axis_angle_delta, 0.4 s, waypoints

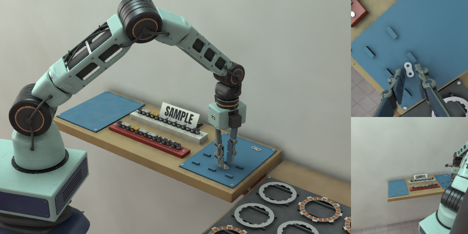R 330 -444 917, 0 0 -100, 70 -71 0, 24. Base. Camera -1154 -693 1846, 85 23 -47, 26 -97 0

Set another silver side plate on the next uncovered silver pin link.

position: 0.2 0.0 -1.3
base: 0.0 0.0 0.0
